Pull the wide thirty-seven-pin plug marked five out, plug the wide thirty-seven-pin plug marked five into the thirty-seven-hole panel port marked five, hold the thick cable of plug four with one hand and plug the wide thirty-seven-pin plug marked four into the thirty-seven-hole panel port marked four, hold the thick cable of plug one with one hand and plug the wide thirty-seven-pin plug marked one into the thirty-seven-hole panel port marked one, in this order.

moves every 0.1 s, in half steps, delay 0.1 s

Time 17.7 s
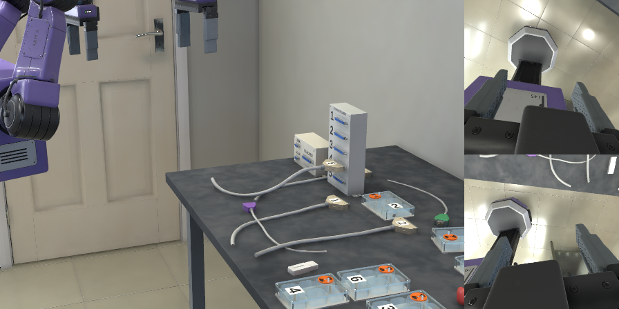C519 R479578644500600500558500419094e400546662 L403594711500600500558500419094e349559772

hold
B500500498
B501500492
B502500482
B503500472
R502500497 B504500463
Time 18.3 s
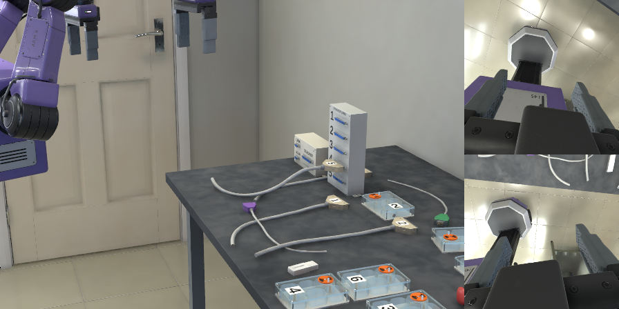C519 R479578642500600500557500418094e400546661 L404594710500600500557500418094e351559772

R500500496 B506500455
L501500498 B507500447
L501500498 B507500439
B507500432
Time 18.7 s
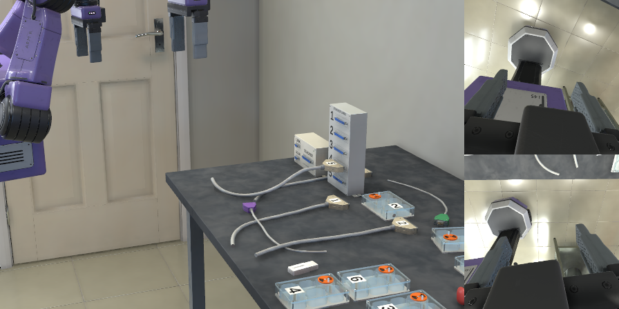C519 R475578626500600500547500412094e400546655 L409594703500600500547500412094e364559771

R498500496 B508499426
B510499421
B510499417
B510499414
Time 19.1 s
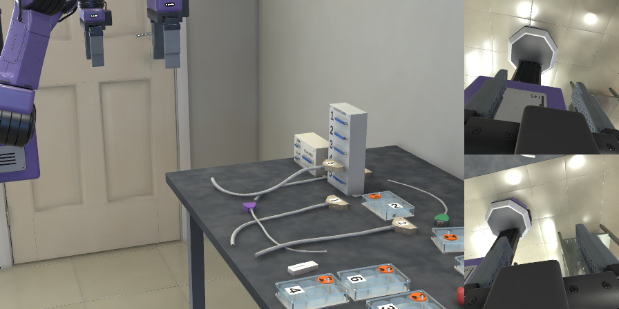C519 R464578601500600500528500404094e396546645 L415594690500600500528500404094e384559765

L500500500 B510499411
B511499410
B511499409
B511499410
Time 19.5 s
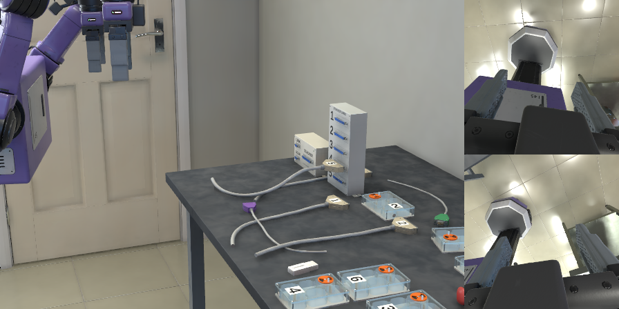C519 R445578575500600500505500400094e390546633 L419594673500600500504500400094e407559754

B511499411
B510499414
B509499417
B509499422
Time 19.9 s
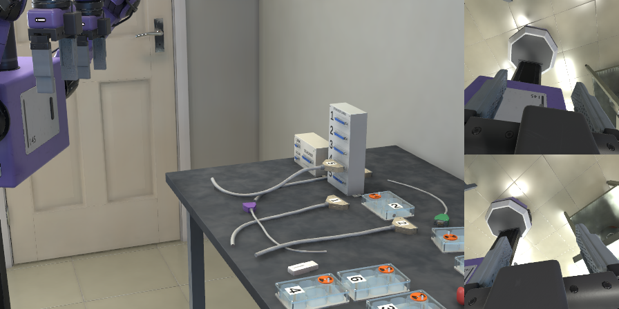C519 R421578553500600500480500402094e380546624 L418594655500600500480500402094e427559736

B509499427
B508499433
B507499440
R501500503 B506500448
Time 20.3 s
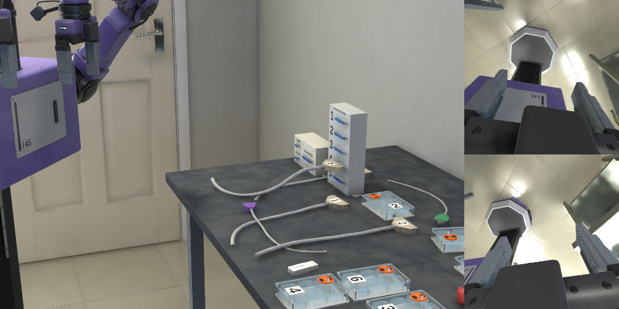C519 R396578541500600500460500408094e371546618 L415594641500600500460500408094e439559718

B505500456
B504500465
R502498501 L501500503 B503500473
B502500483
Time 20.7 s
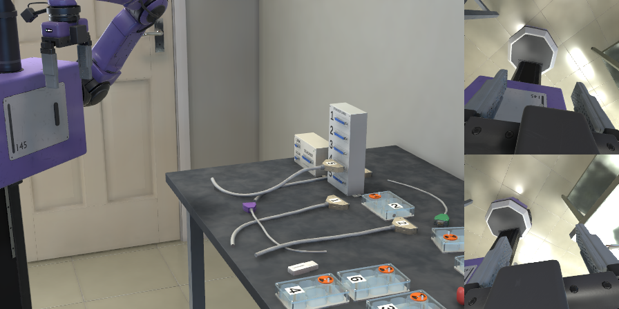C519 R379578536500600500449500414094e365546615 L411594632500600500449500414094e445559706

R504500500
R503500502 B506500504
B516500518
L504500500 B530501534
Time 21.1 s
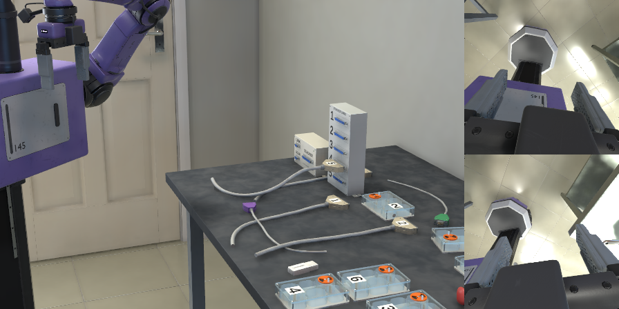C519 R376578535501600500447500415094e364546614 L410594630500600500447500415094e447559703

R514502497 B543502550
B554503562
L512502500 B562504569
R506500502 B567504575
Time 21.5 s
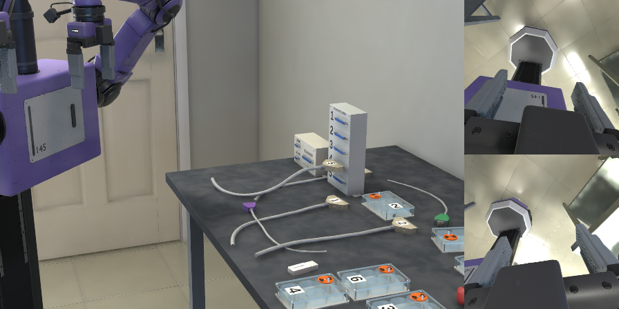C519 R407578531501600500457500410094e385546609 L429594630500600500457500410094e457559706

B570505578
B570505579
L501500503 B567505576
B561504567
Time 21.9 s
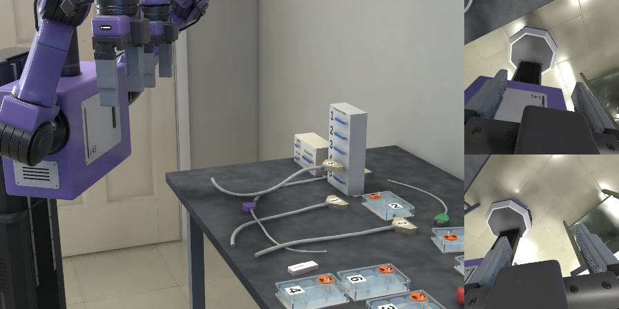C519 R469579534500600500480500402094e433546604 L467594635500600500480500402094e477559718

B553503558
B543502546
B530501533
R491498499 B516501518
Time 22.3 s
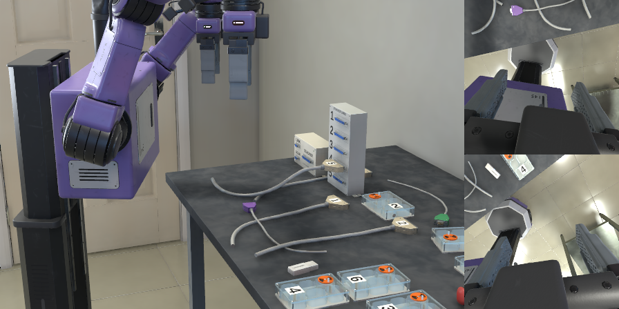C519 R506579543500600500494500400094e455546606 L489594643500600500494500400094e485559724

R489498498 L492498497
R486496496
hold
R498500499
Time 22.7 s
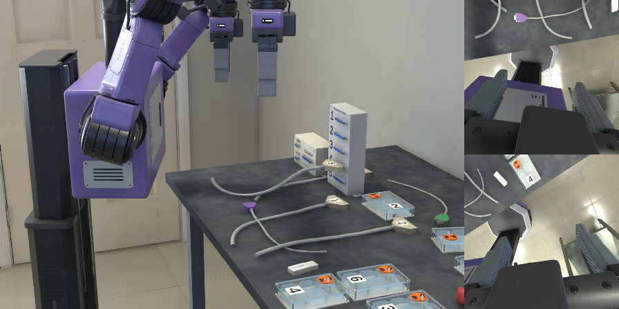C519 R512578545500600500497500400094e461546608 L492594645500600500497500400094e487559726

hold
hold
hold
hold
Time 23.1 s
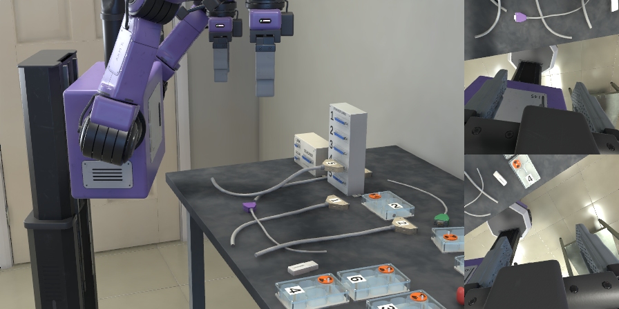C519 R512578545500600500497500400094e460546608 L493594645500600500497500400094e487559726

hold
hold
L502502501500500500490
L507506507501498498500
